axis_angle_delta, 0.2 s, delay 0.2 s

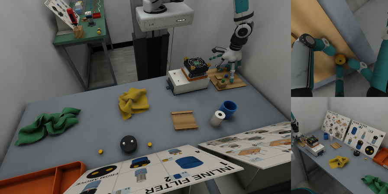R 410 365 10, 0 1 -100, -2 100 1, 35, tips 0 -25 132, 113 -36 129, 15 21 132, -15 21 132, -113 -36 129. Base. Camera 979 -234 578, -64 9 -76, 20 98 -6

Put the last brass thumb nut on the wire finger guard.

position: 0.0 0.1 0.0; rotation: -1.00 0.01 -0.02 0.6; gripper: 2.1; thumb: 0.0 0.4 -0.1; index: -0.1 0.0 0.1; middle: -0.3 -0.4 -0.1; ring: 0.3 -0.4 -0.1; little: 0.0 0.0 0.0
base: 0.0 0.0 0.0
